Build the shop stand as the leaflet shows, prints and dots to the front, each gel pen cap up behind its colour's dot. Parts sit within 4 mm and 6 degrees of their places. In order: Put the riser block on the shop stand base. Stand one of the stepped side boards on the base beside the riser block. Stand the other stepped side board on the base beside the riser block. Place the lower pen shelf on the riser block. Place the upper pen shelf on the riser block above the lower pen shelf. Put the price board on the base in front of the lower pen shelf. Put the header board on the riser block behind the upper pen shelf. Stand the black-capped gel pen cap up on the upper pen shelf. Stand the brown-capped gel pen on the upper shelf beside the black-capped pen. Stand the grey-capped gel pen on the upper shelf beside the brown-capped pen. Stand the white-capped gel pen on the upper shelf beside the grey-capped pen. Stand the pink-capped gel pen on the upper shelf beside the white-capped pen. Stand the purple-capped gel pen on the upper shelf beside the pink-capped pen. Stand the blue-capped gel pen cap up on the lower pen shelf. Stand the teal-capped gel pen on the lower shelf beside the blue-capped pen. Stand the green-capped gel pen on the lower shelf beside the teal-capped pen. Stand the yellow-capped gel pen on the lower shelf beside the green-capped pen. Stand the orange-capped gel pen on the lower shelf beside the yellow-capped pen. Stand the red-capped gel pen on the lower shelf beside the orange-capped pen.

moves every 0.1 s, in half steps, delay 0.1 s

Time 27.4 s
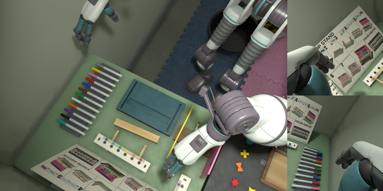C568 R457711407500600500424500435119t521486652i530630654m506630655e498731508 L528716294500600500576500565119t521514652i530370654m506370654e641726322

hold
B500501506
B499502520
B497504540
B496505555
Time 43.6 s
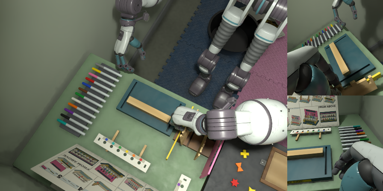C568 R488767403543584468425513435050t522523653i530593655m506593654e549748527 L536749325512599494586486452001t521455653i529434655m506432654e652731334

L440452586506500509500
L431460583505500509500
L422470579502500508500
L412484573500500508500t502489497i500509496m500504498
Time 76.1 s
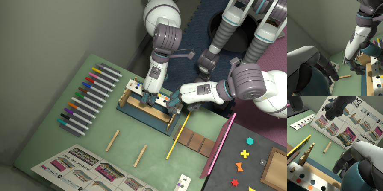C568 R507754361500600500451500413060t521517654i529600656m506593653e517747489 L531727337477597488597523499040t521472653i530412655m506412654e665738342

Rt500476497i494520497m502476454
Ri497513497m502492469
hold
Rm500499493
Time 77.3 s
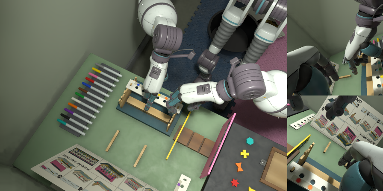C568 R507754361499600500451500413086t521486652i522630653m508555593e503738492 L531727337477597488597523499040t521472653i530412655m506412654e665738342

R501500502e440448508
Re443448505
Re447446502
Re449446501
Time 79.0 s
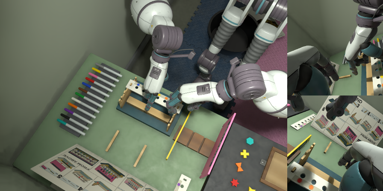C568 R508754361500600500451500413086t521486652i522630653m508555593e491728493 L531727337477597488597523499040t521472653i530412655m506412654e665738342

Re571556494
Re574556489
R499500498e575556486
R499500498499500502500e578552483
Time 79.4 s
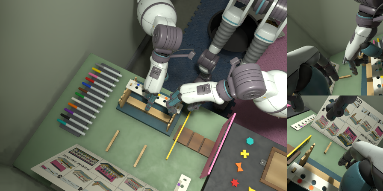C568 R508754361500600500451500413086t521486652i522630653m508555593e505739492 L531727337477597488597523499040t521472653i530412655m506412654e665738342

Re574546482
hold
hold
hold
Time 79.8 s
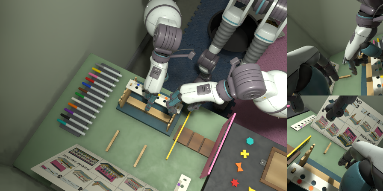C568 R508754361500600499451499413086t521486652i522630653m508555593e518748489 L531727337477597488597523499040t521472653i530412655m506412654e665738342

hold
hold
hold
R502492485500492500500t501508502i500497501 L520510499502496508500
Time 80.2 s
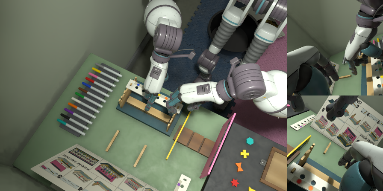C568 R508754360499600499451499413086t521486652i522630653m508555593e518748489 L531727337477597488597523499040t521472653i530412655m506412654e665738342

R504484468498484501500t501511502i500494502 L543520499507492517500
R506478451497476503500t500513501i499491502 L566536499511486524500
R510478444497470503500t500511500i500490501 L575542503514482529500
R508482438497466503500t500510500i500490500 L575554511516478529500
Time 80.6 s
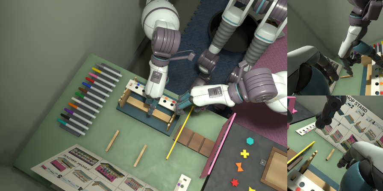C568 R508751353498600498462497407068t522499654i521621655m508555593e515747484 L539731336467594491594534507040t521472653i530412655m506412654e677741349

R505488434494464502500t500510500i500491500 L569562519515476525500
R505496432494464502500t500509499i500491500 L551566528515474517500
R507502432494464502500t500510493i500490498 L533564532513474509500e533536632
R507506432494464502500t501511485i500490493 L513552532510478499500e498536610
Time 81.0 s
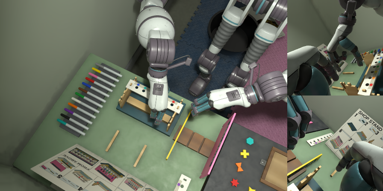C568 R510749342497600495484495402052t522510653i521610655m508555593e508743474 L550741340455589494586545523040t521472653i530412655m506412654e700747372

R507508432494464502500t502509483i501491488 L501540527507482496500e482528579
R507506432494466502500t501504490i502492485 L496522516503490495500e484516541
R507508432494466502500t501502494i501497492
R507506432494464502500i501498495 L502500499
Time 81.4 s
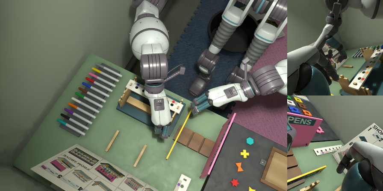C568 R511750326497600491511492401031t524523636i524594640m508555593e504739464 L552749345456590493583543536040t521472653i530412655m506412654e698753389

R507506434494464502500t501504498i500499502m500500499
R506506438494468502500t500500499i500499498m501500500
R505506449494474500500t500501502i501498499m500500499
R504504468496484499500t500504501i501494497m500500497
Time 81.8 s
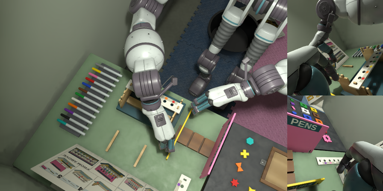C568 R512751313498599488535489407029t524525633i524593638m509555593e501734452 L552749345457590493583543536040t521472653i530412655m506412654e698753390

Rt500499499i500500498m500500501
Rt500500499i499500500m500500501
R501500502500500500500t500498499i500502499
Rt500498500i500501499
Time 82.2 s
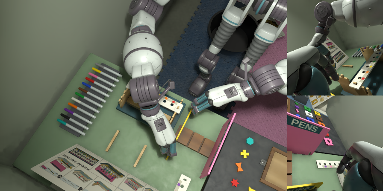C568 R513752310499599486539488409027t524525633i524591636m508555593e500733448 L552749345457590493583543536040t521472653i530412655m506412654e698753389

R503508489497498503500
R508524467491494505500t500499500
R516540444486488508500
R522550426484482510500
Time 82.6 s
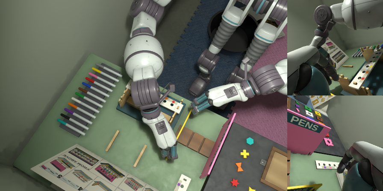C568 R513754308497599484541486410029t524524633i524592635m508555593e501733447 L552749345457590493583543536040t521472653i530412655m506412654e698753389

R523554415485478512500
R521554409487472514500
R519546414495466512500
R512534422503464510500
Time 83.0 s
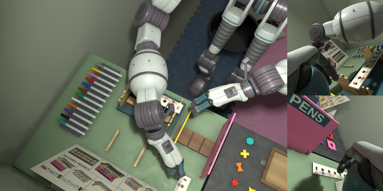C568 R518765289493596473558482421029t524524633i524592635m508555593e506733436 L552749345457590493583543536040t521472653i530412655m506412654e698753390

R507524434510464508500
R506520445515464509500
R504516453517466508500
R504520460516470506500
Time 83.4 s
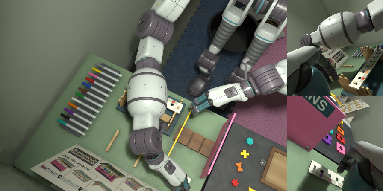C568 R519770277493597478575490435029t524524633i524592635m508555593e508722415 L552749345457590493583543536040t521472653i530412655m506412654e698753390

R503530466514476505500
R503538472509482504500
R501542481507488504500
R502542491
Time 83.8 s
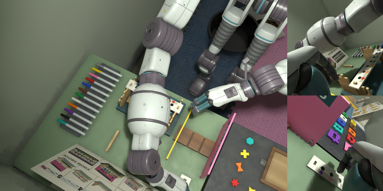C568 R520776271494599486586498449029t524524633i524592635m508555593e515711398 L552749345457590493583543536040t521472653i530412655m506412654e698753390

R501532498
R499518502501500502500
hold
hold
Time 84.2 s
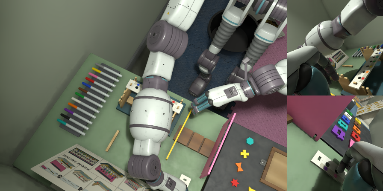C568 R520783270493599488588501452029t524524633i524592635m508555593e518709393 L552749345457590493583543536040t521472653i530412655m506412654e698753389

hold
hold
hold
R501502498499500498500
R503506497499498498500
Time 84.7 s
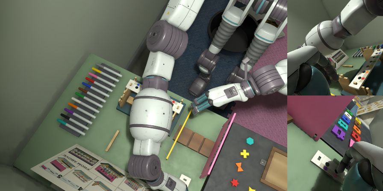C568 R520783270492599488588501452029t524524633i524592635m508555593e518709393 L552749345457590493583543536040t521472653i530412655m506412654e698753389

R503510497
R503512497
R502510499
R501508502
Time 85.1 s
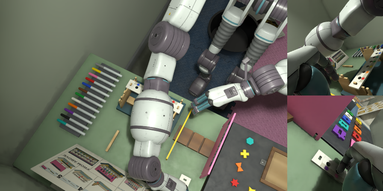C568 R521784269493599488588500453029t524524633i524592635m508555593e520709392 L552749345457590493583543536040t521472653i530412655m506412654e698753389

R502504508502500499500
R506504515503500497500
R513502526505500497500
R517502535507500496500
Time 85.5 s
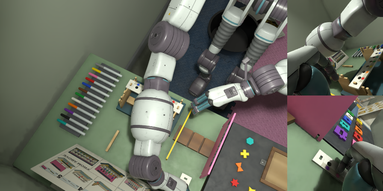C568 R522785271495599489588499452029t524524633i524592635m508555593e520710393 L552749345457590493583543536040t521472653i530412655m506412654e698753390

R523502539509500495500i500501500
R523502541509500495500
R523502541509500495500
R521500540509498495500
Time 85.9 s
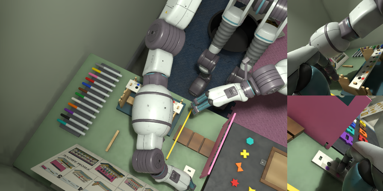C568 R526785278497600494588500452030t524524633i524593635m508555593e517715399 L552749345457590493583543536040t521472653i530412655m506412654e698753389

R517502535509498495500
R513500526507500496500
R510496514
R503492505501500498500i500499500
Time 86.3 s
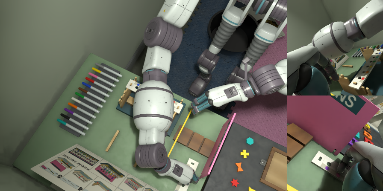C568 R530785286500600499588500452030t524524633i524593635m508555593e516719405 L552749345457590493583543536040t521472653i530412655m506412654e698753389

R499484498
R498480494
R503482481
R505490465
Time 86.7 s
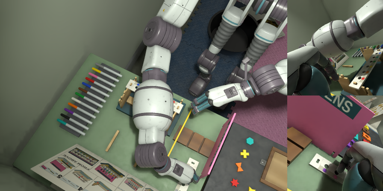C568 R530782285500600499588499452029t524524633i524592635m508555593e515719405 L552749345457590493583543536040t521472653i530412655m506412654e698753389

R507498448
R507500440
R508500446
R507500457e523454448
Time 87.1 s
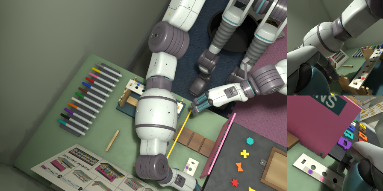C568 R531782275501600500588499453029t524524633i524592635m508555593e520712394 L552749345457590493583543536040t521472653i530412655m506412654e698753390

R504500476e509470471
Re502488491
hold
hold
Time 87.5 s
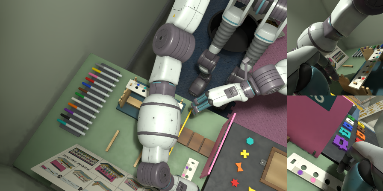C568 R532782271501600500588500453029t524524633i524592635m508555593e523705387 L552749345457590493583543536040t521472653i530412655m506412654e698753389

hold
hold
R499500498
R499500498
hold
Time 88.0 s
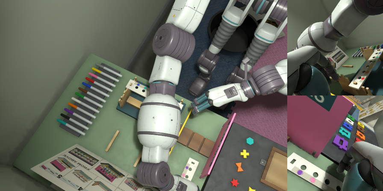C568 R532782271500600500588499453029t524524633i524592635m508555593e523706387 L552749345457590493583543536040t521472653i530412655m506412654e698753390

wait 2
R499502498
R500506500
R502508499e497494497
R500510500e493494498
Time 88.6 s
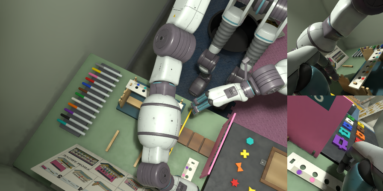C568 R532782271500600500588499453029t524524633i524592635m508555593e524705387 L552749345457590493583543536040t521472653i530412655m506412654e698753389

R499508498e493492498
R500510500e498494499
R501510502e499494498
R500508500e499494496
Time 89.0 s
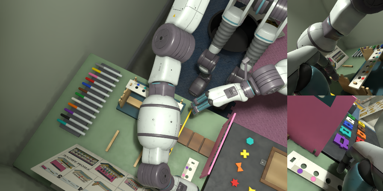C568 R532784270500600500588500453029t524524633i524592635m508555593e523704386 L552749345457590493583543536040t521472653i530412655m506412654e698753389

R502508499e499494496
R500506500e497494497
R500500500 L500500500
hold
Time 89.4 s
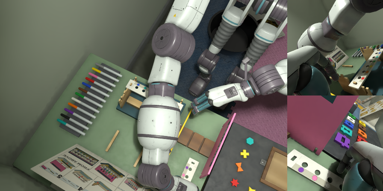C568 R532786271500600500588500453029t524524633i524592635m508555593e523703386 L552749345457590493583543536040t521472653i530412655m506412654e698753389

R501500502
hold
hold
hold
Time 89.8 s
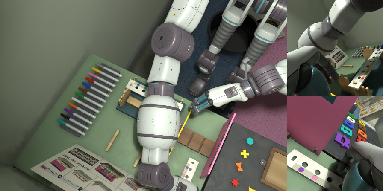C568 R532785271500600500588500453029t524524633i524592635m508555593e522702386 L552749345457590493583543536040t521472653i530412655m506412654e698753390

Rt500501500i500499500
Rt500504500i501496500
Rt500504500i501495500
Rt500505500i500495500
Rt500504500i500495500
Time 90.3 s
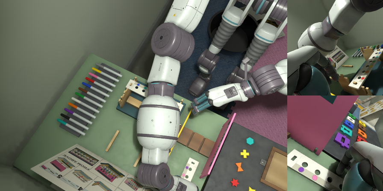C568 R532785271500600500588499453023t524527633i525588635m508555593e522702386 L552749345457590493583543536040t521472653i530412655m506412654e698753390

Ri500495500
Rt500498500i500499500
R500502500t500500499i500498499m500500499
R500504500t500503498i500497498m500500496
Rt501505498i501496498
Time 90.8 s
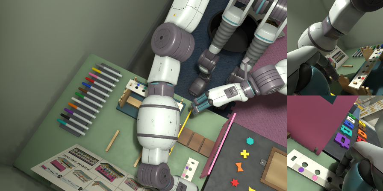C568 R532785271500600500588500453021t524528633i525585635m508555592e522702386 L552749345457590493583543536040t521472653i530412655m506412654e698753390

R500504500m500500496
Ri501493499m500500496
Rt500504499i501493498m500500496
R500502500m500500496
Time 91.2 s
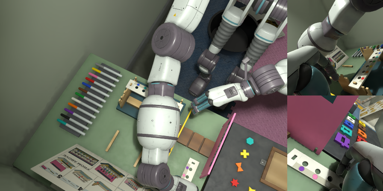C568 R532786271500600499588499453020t525529633i526586635m508555588e523702386 L552749345457590493583543536040t521472653i530412655m506412654e698753390

hold
R500504500m500500496
hold
Rm500501497
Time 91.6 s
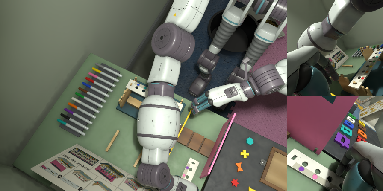C568 R532785271500600500588499453020t525529633i526586635m508555582e523702386 L552749345457590493583543536040t521472653i530412655m506412654e698753390

hold
hold
R500494500
R500486500
R500476500
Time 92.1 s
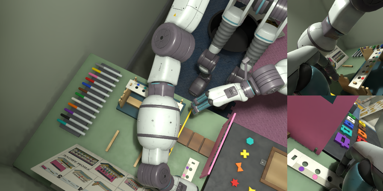C568 R532785271500600500588500453021t525529634i526585635m508556579e522702386 L552749345457590493583543536040t521472653i530412655m506412654e698753390

R499468502
R502458506
R504446507
R504438507
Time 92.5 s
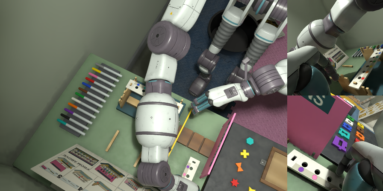C568 R532779271500600500588500453021t525529634i526585635m508556579e518703388 L552749345457590493583543536040t521472653i530412655m506412654e698753390

R504434507500500500500
R506434513500502500500
R507434519499504502500e456496530
R510434530497510505500e446502545
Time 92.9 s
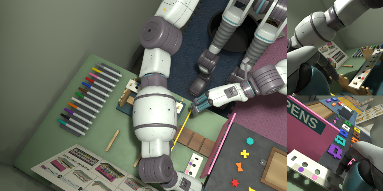C568 R533768272500600499588500452021t525529634i526585635m508556579e511703393 L552749345456590493583543536040t521472653i530412655m506412654e698753390

R512432538495514505500e442506555
R513438550495520505500
R506442554493524506500
R493448558495528503500
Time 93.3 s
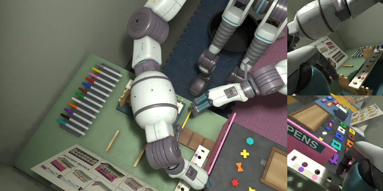C568 R535753280494600496583502444021t525529634i526585635m508556579e500704404 L552749345457590493583543536040t521472653i530412655m506412654e699753390

R477452560494532500500
R462456560493536496500
R452460562494538493500
R446464560494540491500
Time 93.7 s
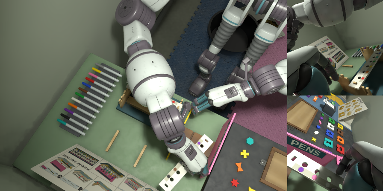C568 R532743290491599493570501429021t525529634i526585635m508556579e489707420 L552749345456590493583543536040t521472653i530412655m506412654e699753390

R443466557494540491500
R440470555494540491500
R440472555495538491500
R443478557495538491500
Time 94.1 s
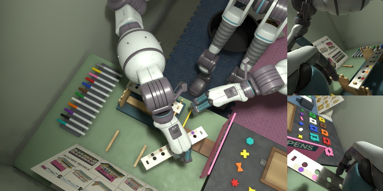C568 R520735303495599489544492411021t525529634i526585635m508556579e482709438 L552749345456590493583543536040t521472653i530412655m506412654e699753390

R446482556496540493500
R451490557497540495500
R455498555497540495500
R459506556498540494500
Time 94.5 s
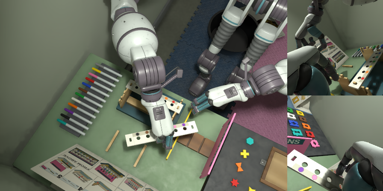C568 R510731313497599487521488403021t525529634i526585635m508556579e478711454 L552749345456590493583543536040t521472653i530412655m506412654e699753390

R462510558499540496500
R466516559501540498500
R470524558501540498500
R475530554503540497500
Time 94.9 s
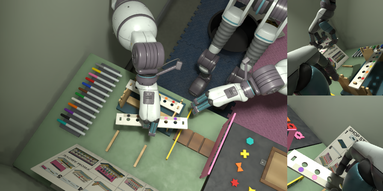C568 R502732325497599486492486401021t525529634i526585635m508556579e478715467 L552749345456590493583543536040t521472653i530412655m506412654e699753390

R479532553503538497500
R483532546504534499500e512516536
R488532540504528501500
R492528531504522501500
